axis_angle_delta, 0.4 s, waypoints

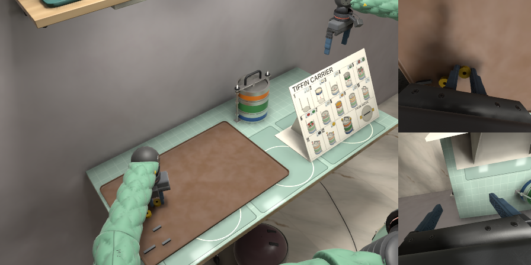R 732 -519 241, 0 0 -100, 1 100 0, 110. L 734 433 19, 0 0 -100, -44 -90 0, 25. Base. Camera 65 690 946, 61 -42 -67, -62 -78 -8

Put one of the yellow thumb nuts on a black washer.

right position: 0.0 0.0 0.0; rotation: 0.98 -0.17 0.05 0.1
left position: 0.0 -0.3 0.6; rotation: 0.07 0.16 0.98 0.5; gripper: 0.0
base: 0.0 0.0 0.0
